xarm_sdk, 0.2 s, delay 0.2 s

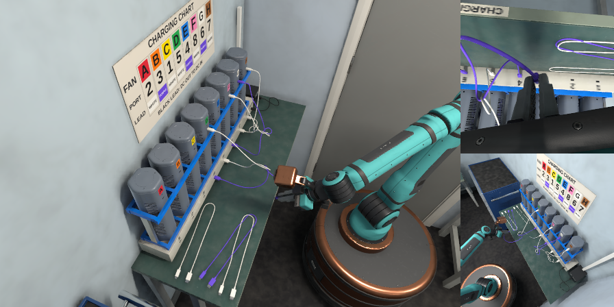R 438 335 902, 73 12 -67, -35 91 -22, 7. Camera 308 947 1833, 33 -57 -75, -87 -50 0
arm.set_servo_cartesian([438.3, 334.7, 902.3, -162.2, 45.0, -146.2])
arm.set_gripper_position(52)

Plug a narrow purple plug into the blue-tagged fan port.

arm.set_servo_cartesian([442.3, 234.2, 961.2, -129.0, 36.8, -133.2])
arm.set_gripper_position(0)
